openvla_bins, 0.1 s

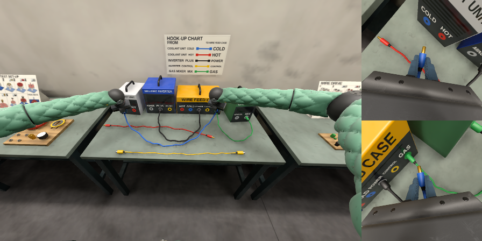R 271 -74 918, 29 38 88, 82 37 -43, 16. L -413 -64 901, -21 35 91, 91 -26 31, 16. Base. Head 3 40. Camera 1472, 0 -76 -65

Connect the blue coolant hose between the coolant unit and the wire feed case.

110 126 133 129 120 120 0 121 124 136 129 137 136 0 128 128 128 128 128
